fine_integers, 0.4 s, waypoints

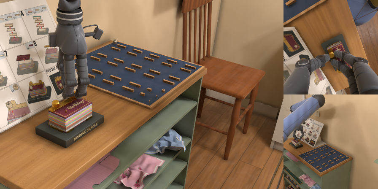R 702 118 894, 0 0 -100, -75 66 0, 6, tips 0 -14 176, 15 19 178, -15 10 176. Camera 264 880 1346, 27 -84 -46, -94 -34 7
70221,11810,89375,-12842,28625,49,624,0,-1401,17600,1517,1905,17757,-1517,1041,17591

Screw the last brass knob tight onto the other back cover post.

70217,11271,89247,-438,31435,139,0,0,-704,17301,1517,1414,17590,-1517,1029,17595
